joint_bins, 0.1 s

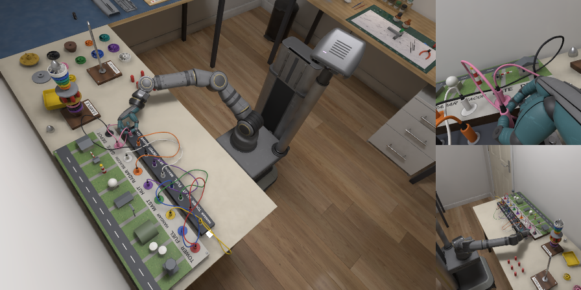R joints -101 -53 -108 65 7 52 7, 576 -212 49, 32 81 -49, 92 -39 -5, 2, tips 16 28 90, 15 48 92, 6 38 53. Torso joints 232. Base. Camera 805 411 987, -43 -33 -84, -75 65 13

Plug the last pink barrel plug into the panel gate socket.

128 128 128 128 128 128 128 0 128 128 128 128 128 128 128 128 128 128 128 128 128
